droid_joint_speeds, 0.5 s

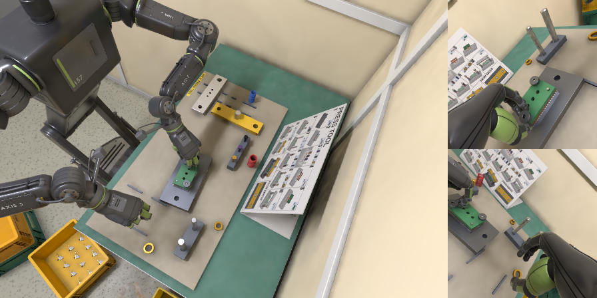R joints 107 77 -112 124 66 -53 41, 441 -286 166, -1 0 -100, 97 25 -1, 37, tips 15 20 125, 24 73 126, 6 72 125, -10 40 66, -21 39 60. L joints 80 17 -97 106 41 -75 80, 462 -43 86, 0 1 -100, -96 29 0, 17, tips 16 -31 124, 24 -64 125, 6 -62 125, -9 -40 58, -21 -40 52. Torso joints 471. Base. Camera 719 -380 972, -16 44 -88, 89 46 7

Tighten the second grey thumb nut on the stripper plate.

[0.01, 0.00, 0.00, 0.00, 0.01, -0.01, -0.01, 0.61, 0.000, 0.000, 0.000, 0.000, 0.000, 0.000, 0.000, 0.000, 0.000, 0.000, 0.000, 0.000, 0.000, 0.000, 0.000, 0.14, 0.21, -0.12, -0.11, 0.59, 0.87, -1.33, 0.97, -0.002, 0.001, 0.002, 0.000, 0.000, 0.000, 0.000, 0.000, 0.000, -0.002, -0.001, 0.000, 0.000, -0.002, -0.002, -0.003, 0.000, 0.000, 0.000]
